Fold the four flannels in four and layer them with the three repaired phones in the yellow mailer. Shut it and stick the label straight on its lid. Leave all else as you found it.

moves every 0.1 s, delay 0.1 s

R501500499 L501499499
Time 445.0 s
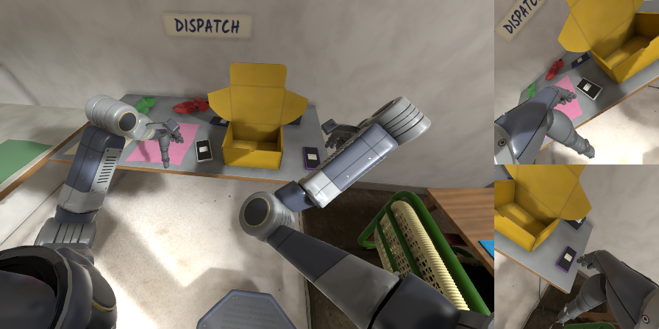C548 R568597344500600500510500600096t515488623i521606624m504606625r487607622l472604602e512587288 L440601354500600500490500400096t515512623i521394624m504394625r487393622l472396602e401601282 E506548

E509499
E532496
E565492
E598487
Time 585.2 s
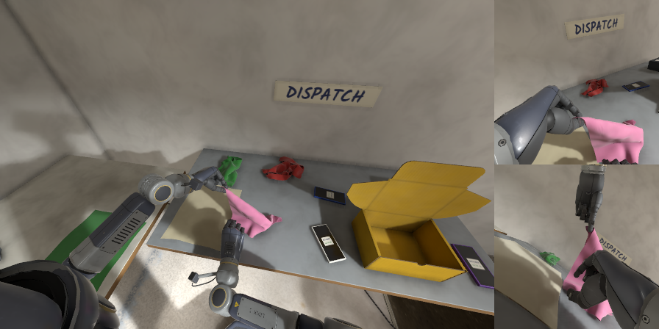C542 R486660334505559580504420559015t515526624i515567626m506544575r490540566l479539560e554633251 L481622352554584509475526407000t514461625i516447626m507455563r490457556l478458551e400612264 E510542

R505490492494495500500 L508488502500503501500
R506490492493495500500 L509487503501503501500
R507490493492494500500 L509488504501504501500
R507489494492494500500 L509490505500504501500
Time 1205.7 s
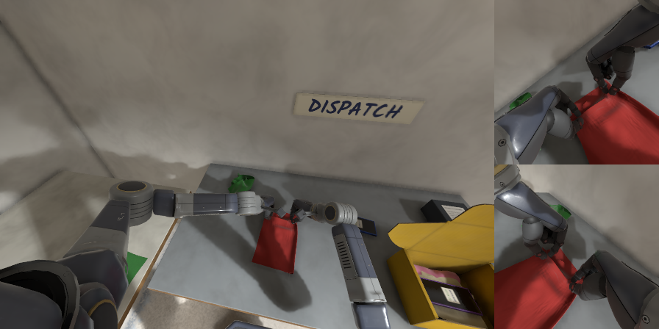C543 R547662344476597496482500598000t515537625i517555626m507544571r490541563l478540557e570633246 L525663348519598492458500409000t516460622i517445623m507455563r489457556l478458550e430591312 E510542

R495498502500498504500t500491500i499510499r500500502l500500502 L499500500499500497500
R493501502499498504500m500500501r500500502e506497505 L499500499499500497500
R494503502499499503500r500500502l500500501 L499500499499500498500
R497503501500500503500 L500500499499500499500
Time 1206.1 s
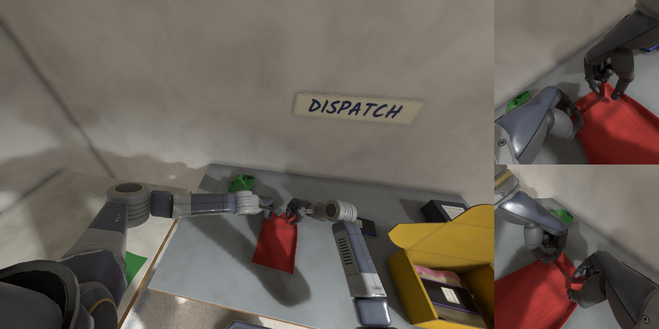C543 R545662346470595493479500598015t515526625i515568626m506544574r490541565l478539559e572632248 L525663348523597490458500409000t516460622i517445623m507455563r489457556l478458550e428591311 E510542

R498504500
R499505499
R499506499 L500500499
R500507499
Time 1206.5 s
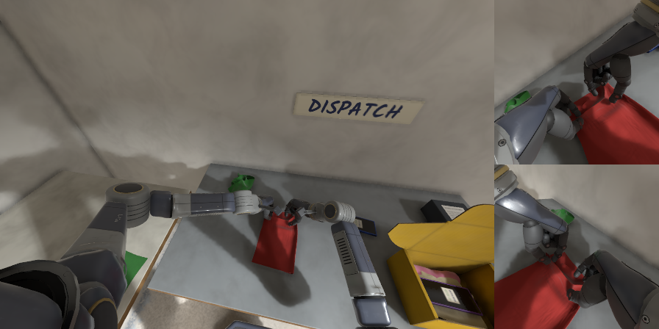C543 R544664346468594493479500598015t515526625i515568626m506544574r490541566l478539560e572632248 L525663348523597489458500409000t516460622i517445623m507455563r489457556l478458550e428591311 E510542

R500507499
R500505499 L500500499
hold
R500501499
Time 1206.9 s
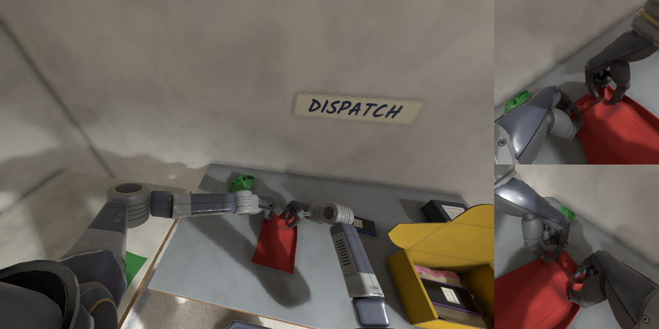C543 R544667346468594494479499598015t515526625i516568625m506544574r490541566l478539560e572632248 L525664349523597489458500409000t516460622i517445623m507455563r489457556l478458550e428591311 E510542

Ri499500500
L500500499
hold
hold
Ri499501500
Rt499500499
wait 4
Rt500503500i500496500
hold
Ri500496500
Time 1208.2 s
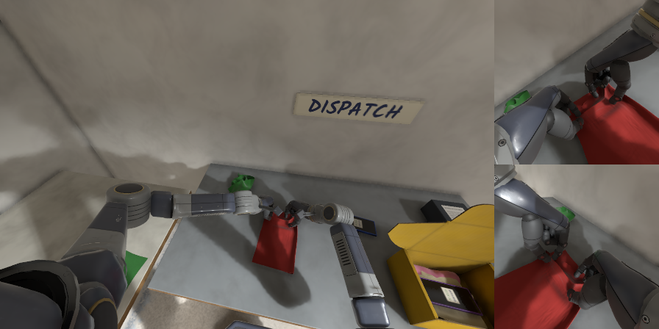C543 R544667346468594494479499598013t515527624i515566625m506544574r490541566l478539560e572632248 L525664348523597489458500409000t516460622i517445623m507455563r489457556l478458550e428592311 E510542

Rt500503501i500495500
Ri500495500
Rt500503500i500495500
Rt500505500i500494500
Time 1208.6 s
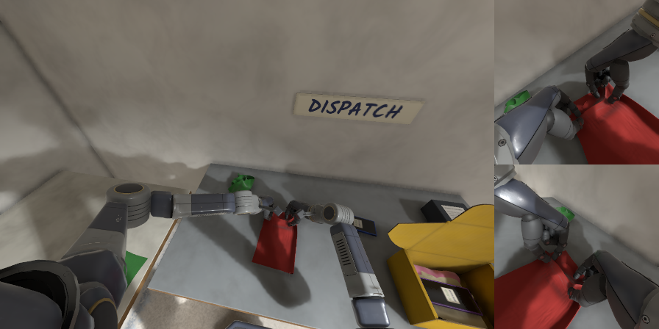C543 R544667346468594494479499598009t515529625i515562626m506544574r490541566l478539560e572632248 L525664348523597489458500409000t516460622i517445623m507455563r489457556l478458550e428592311 E510542

Rt500506500i501494500
Ri501494500
Rt500505500i501493500
Rt500506499i501493499
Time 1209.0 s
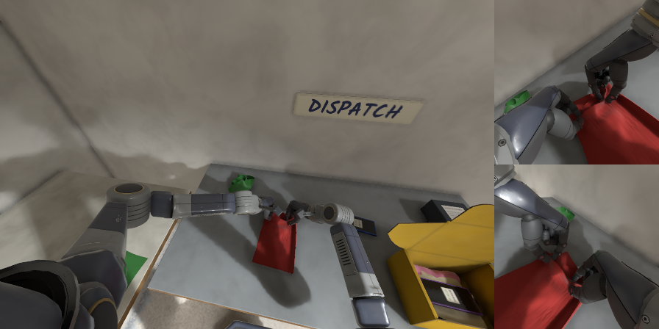C543 R544667346468594494479499598001t515534625i516557626m506544574r490541566l478539560e572632248 L525664348523597489458500409000t516460622i517445623m507455563r489457556l478458550e428592311 E510542

Rt500506500i501493499
Rt500506500i501493498
Rt500506499i500498499
Ri501494498
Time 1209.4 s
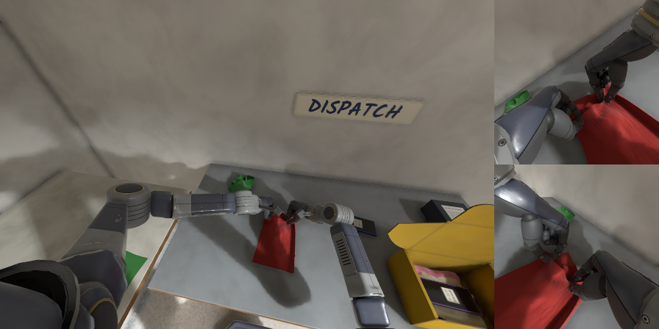C543 R544667346468594494479499598000t515537626i517553626m506544574r490541566l478539560e572632248 L525664348523597489458500409000t516460622i517445623m507455563r489457556l478458550e428592311 E510542

Rt500511497i501490497m500500498r500500498l500500498
Rt501514495i502486495m500500497r500500497l501500497
Rm500500497
Rm500500497r500500497l501501497
Rm500500497r500500497
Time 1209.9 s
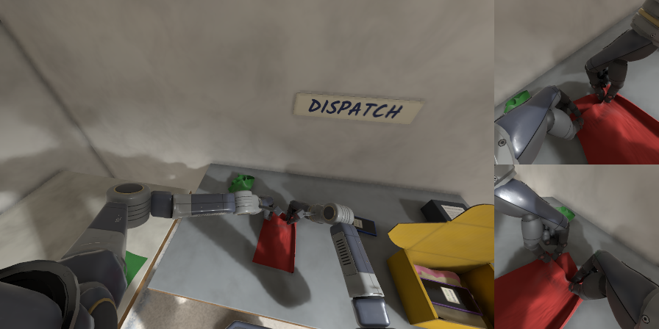C543 R544667346468594494479500598000t515537625i516552626m506544571r490540563l479539557e572632248 L525664349523597489458500409000t516460622i517445623m507455563r489457556l478458550e428592311 E510542

Rm500500497l501500498
Rm500500497r500500497l500500498
Rm500500497l500500498
Rm500500497r500501497l500500498
Rm500500497l500501498
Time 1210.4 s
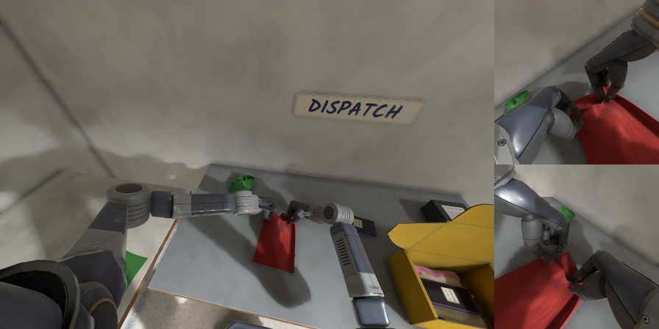C543 R544667346468594494479500598000t515537625i516552626m506544567r490540559l479540554e572632248 L525664349523597489458500409000t516460622i517445623m507455563r489457556l478458550e428592311 E510542

Rm500500497r500501498l500501498
Rm500501498r500501498
Rm500501498l500501499 Lt500499500i500501500m500500501r500500501l500500501
Rr500501499 Lt500508502i499493502m500500502r500500503l501501503
Rr499501499 Lt500519502i499483502m500501507r500502505l501502507
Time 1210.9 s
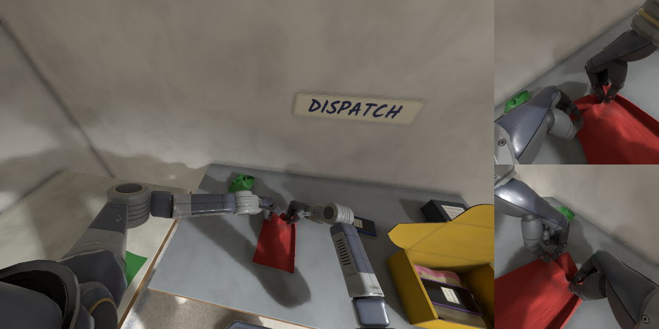C543 R544667346468594494479500598000t515537625i516552626m506545563r490542556l478541551e572632248 L525664349523597489458500409000t515461622i516445624m507455563r490457556l478458551e428592311 E510542

Lt500522502i499479502m500503508r500502506l501502505
Lm500501508l500501503
Rr500501500 Lm500500506l500500502
Lr500500502
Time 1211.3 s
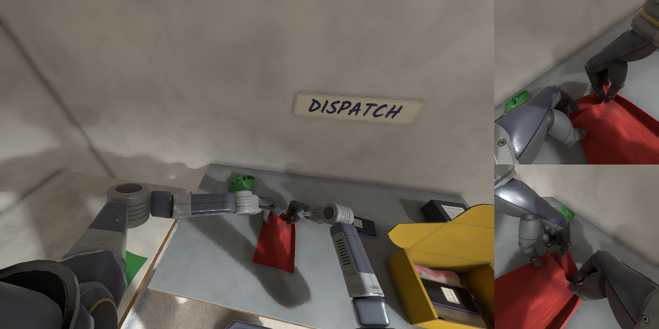C543 R544667346468594494479500598000t515537625i516552626m506545562r490542556l478542551e572632248 L525664349523597489458500409026t515482624i515424626m507458572r490459562l478461557e428592311 E510542

Lr500500502
Lr500500502l500500502
hold
Lr500501501l501500501
Lr500501501
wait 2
L501500499
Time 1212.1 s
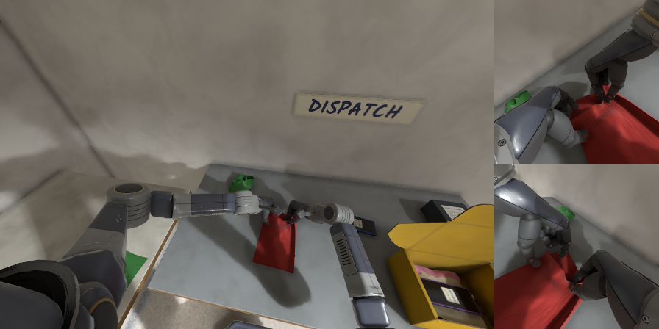C543 R544667346468594494479500598000t515537625i516552626m506545562r490543556l478542551e572632248 L525664349523597489458500409028t515483624i515423626m507457575r490460566l479460559e428592311 E510542

L501501499
L501501500
L501500501
L502499501
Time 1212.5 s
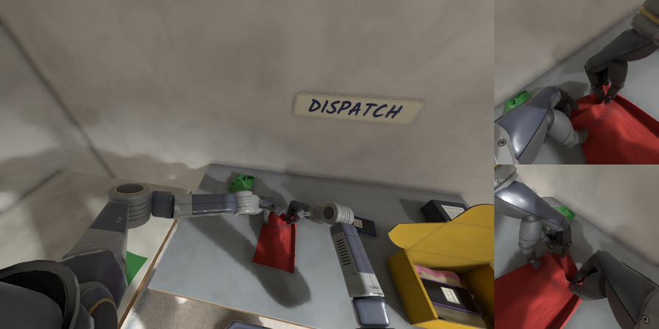C543 R544667346468594494479500598000t515537625i516552626m506545562r490543556l478542551e572632248 L525664349523597489458500409028t515483624i515423626m507457575r490460566l479460559e429592311 E510542

L504499502
L505498504
L504498505e506495504
L504498503e505495504
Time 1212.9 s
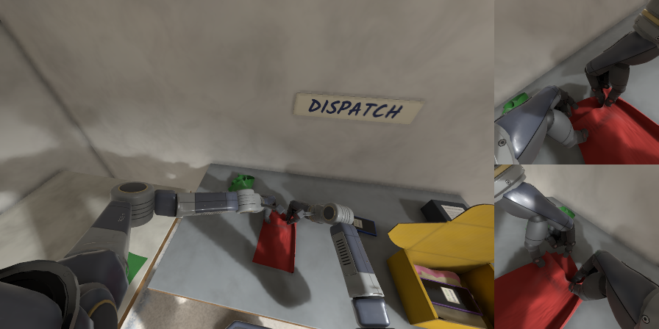C543 R544667346468594494479500598000t515537625i516552626m506545562r490543556l478542551e572632248 L527664351523597489458500409028t515483624i515423626m507457575r490460566l479460559e431591312 E510542

hold
hold
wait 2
L499502499
L499504500
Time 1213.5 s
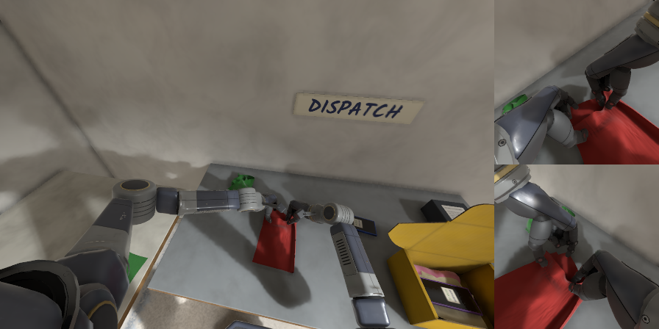C543 R544666346468595494479500598000t515537625i516552626m506545562r490543556l478542551e572632248 L528663351523597489458500409028t515483624i515423626m507457575r490460566l479460559e432590313 E510542

L499506500
L500506500
L500506499499500500500
L500505499
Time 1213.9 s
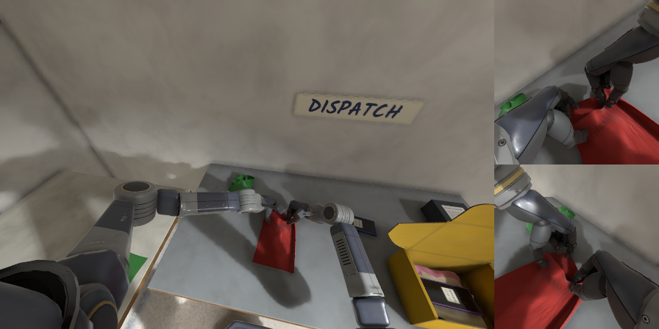C543 R544666346468594494479500598000t515537625i516552626m506545562r490543556l478542551e572632248 L527666351523597489458500409028t515483624i515423626m507457575r490460566l479460559e432592312 E510542

hold
hold
Lt499501500
Lt500495500i500506499
hold
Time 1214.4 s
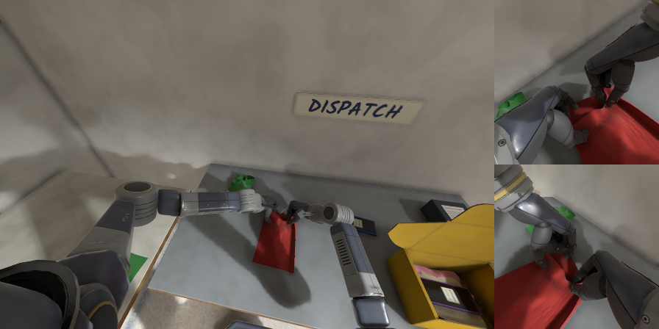C542 R544667346468595494479499598000t515537625i516552626m506545562r490543556l478542551e572632248 L527667352523597488458499409028t515483624i515423626m507457575r490460566l479460559e433592313 E510542

hold
Li499504500
Lt499496500
Li500503500
Lt499495500i500504500
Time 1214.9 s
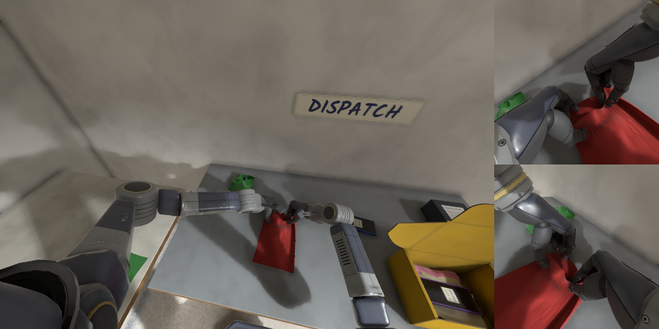C542 R544666346468595494479499598000t515537625i516552626m506545562r490543556l478542551e572632248 L527667352523597488458499409022t516481624i515430625m507457575r490460566l479460559e433592313 E510542

Lt499495500i500504500
Lt499494500i500504500
Lt499494500i500504500
Lt499494499i500505500
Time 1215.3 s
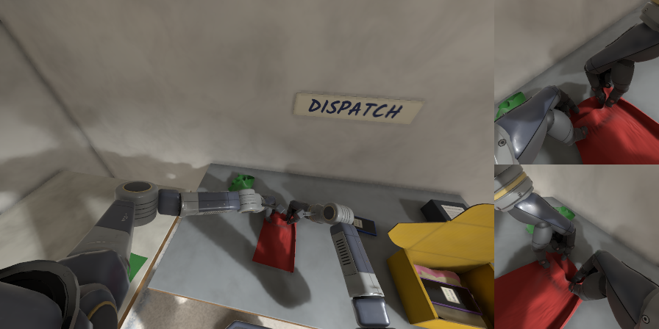C542 R544666346468595494479499598000t515537625i516552626m506545562r490543556l478542551e572632248 L527667352523597488458499409017t516478625i515434625m507457575r490460566l479460559e433592313 E510542

Lt499493499
Li501505500
Li501505500
Lt499496500i501505500
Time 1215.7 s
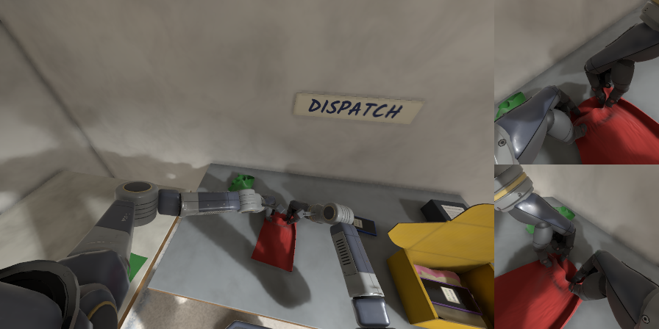C542 R544666346468595494479500598000t515537625i516552626m506545562r490543556l478542551e572632248 L527667352523597488458499409010t516473624i516439626m507457575r490460566l479460559e433592313 E510542

Lt499496500i501505500
Lt499496500i501505500
Lt499495500i501506500
Lt498494500i500506500
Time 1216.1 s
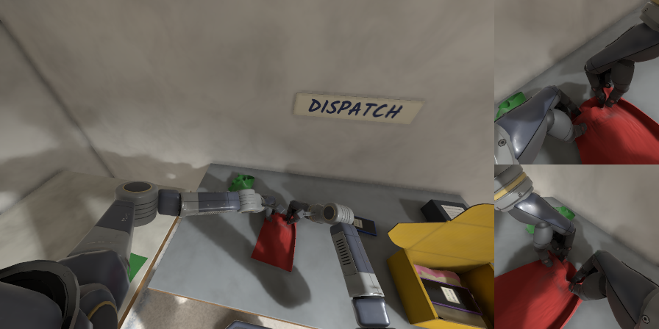C542 R544666346468595494479499598000t515537625i516552626m506545562r490543556l478542551e572632248 L527667352523597488458499409006t516472625i517444626m507457575r490460566l479460559e433592313 E510542

Lt498493500i500507499
Lt499499499i501507498
Lt499494498i501506498
Lt499490497i501508497m500500498r500500498l500500499
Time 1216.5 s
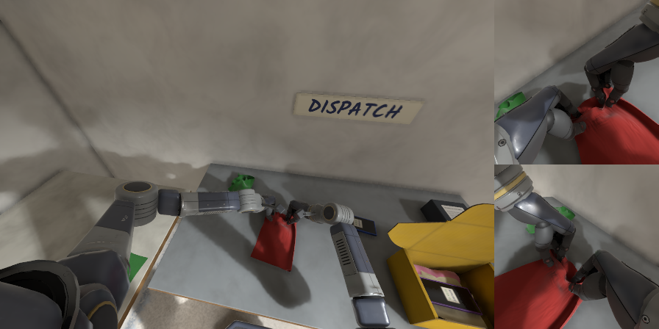C542 R544666346468595494479499598000t515537625i516552626m506545562r490543556l478542551e572632248 L527666352523597488458499409001t516470625i517450625m507457575r490460566l479460559e433592313 E510542

Lt500486496i502510496m500500497r500500497l500500497
Lt500487497m500500497
Lm500500497r500500497
Lm500500497r500500497l501499498
Lm500500497l501499498
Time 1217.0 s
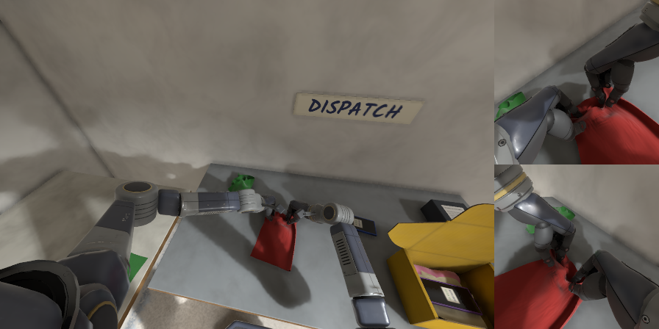C542 R544666346468595494479500598000t515537625i516552626m506545562r490543556l478542551e572632248 L527667352523597488458499409000t517468625i518451625m507457571r490460563l479460557e433592313 E510542

Li500510496m500500497r500499497l501499498
Lm500500497l500500498
Lm500500497r500499497l500500498
Lm500500497l500500498
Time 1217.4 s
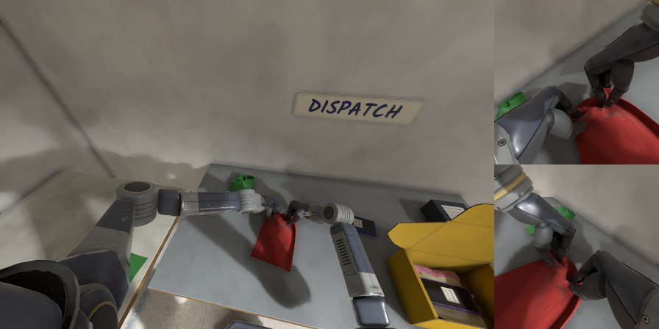C542 R544666346468595494479500598000t515537625i516552626m506545562r490543556l478542551e572632248 L527667352523597488458499409000t516468625i517450625m507457567r490459559l479459554e433592313 E510542

Lm500500497r500499498l500499498
R499500499 L499501499m500499498
R500497499 L499498499m500499498r500499499l500499499
R500493498 L500494498501500500500m500499499r500499499
